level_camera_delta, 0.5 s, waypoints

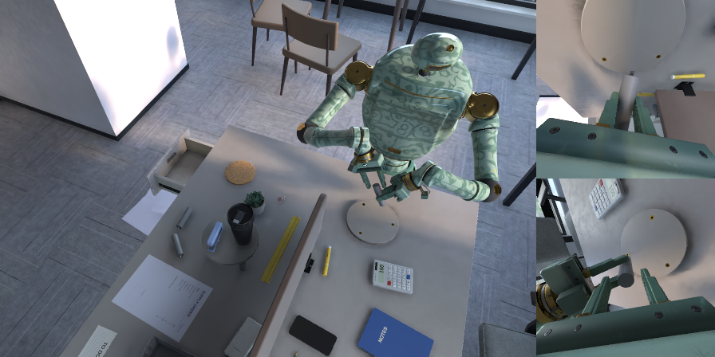R 400 1116 855, 42 83 -38, -77 54 34, 50. L 424 1159 833, -62 78 11, -41 -20 -89, 24. Base. Camera 2053, 0 78 62, 100 1 0

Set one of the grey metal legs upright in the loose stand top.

R508518492500500500500 L500500500500500500476 B500500500
